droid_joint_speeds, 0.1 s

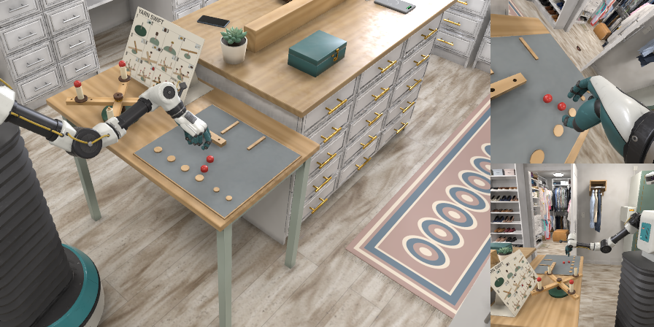R joints 29 30 67 -9 -86 71, 480 -577 916, 0 0 -100, 11 -99 0, 39, tips 15 20 124, 24 74 125, 6 74 125, -10 41 66, -22 39 60. Torso joints 407. Base. Camera -651 -1319 2088, 65 32 -69, 45 -89 2

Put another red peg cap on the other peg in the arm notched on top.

[-0.03, 0.09, -0.34, 0.08, 0.36, 0.02, 0.60, 0.000, 0.000, 0.000, 0.000, 0.000, 0.000, 0.000, 0.000, 0.000, 0.000, 0.000, 0.000, 0.000, 0.000, 0.000, 0.000, 0.000, 0.000, 0.00]
